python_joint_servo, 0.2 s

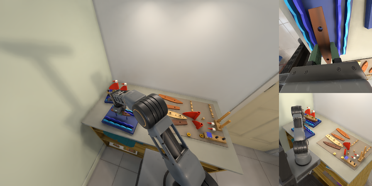R joints -55 47 80 0 54 -31, 374 444 919, 0 0 -100, 100 -7 0, 29. Torso joints 526. Base. Camera 18 189 1555, 67 19 -71, 27 -96 0
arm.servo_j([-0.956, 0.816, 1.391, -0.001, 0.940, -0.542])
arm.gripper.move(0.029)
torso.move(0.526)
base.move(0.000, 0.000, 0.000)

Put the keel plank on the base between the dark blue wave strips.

arm.servo_j([-0.956, 0.826, 1.390, -0.001, 0.930, -0.542])
arm.gripper.move(0.000)
